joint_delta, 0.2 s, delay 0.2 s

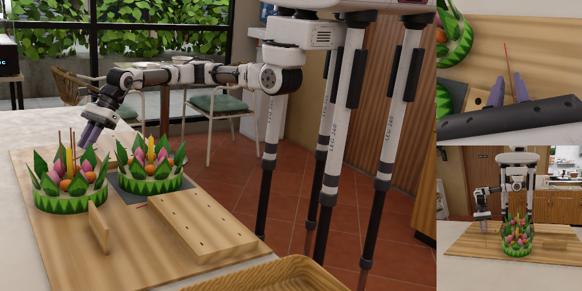R joints 81 82 -89 106 -100 56 5, 797 -180 59, 57 22 -79, 35 -94 -1, 20. Torso joints 630. Base. Camera 1108 1036 517, -50 -79 -34, -85 52 6

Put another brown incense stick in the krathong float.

R500488485497485489499500 B500500500
